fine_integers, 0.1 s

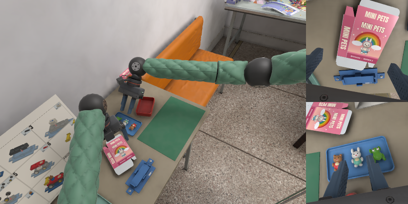R 857 167 73, -21 65 -73, 96 29 -1, 31. L 731 321 95, -19 1 -98, -11 -99 1, 110. Base. Camera 324 415 764, 52 -40 -75, -67 -74 -7
85689,16749,7308,-14745,-19861,-5631,3143,73081,32114,9469,-31197,1737,2963,11000,0,0,0

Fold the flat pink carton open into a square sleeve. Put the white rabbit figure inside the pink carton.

85706,16896,6682,-14531,-20012,-5724,3143,73001,32124,8878,-31155,1993,2913,11000,1,6,5
